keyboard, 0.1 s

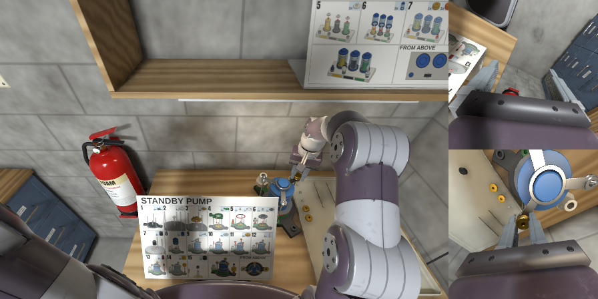R 276 582 466, 0 100 1, -93 -1 36, 25. L -383 591 118, 1 100 0, -96 1 -28, 94. Base. Camera 769, 0 69 72, 100 0 0

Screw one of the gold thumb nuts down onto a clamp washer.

R> e12 x25
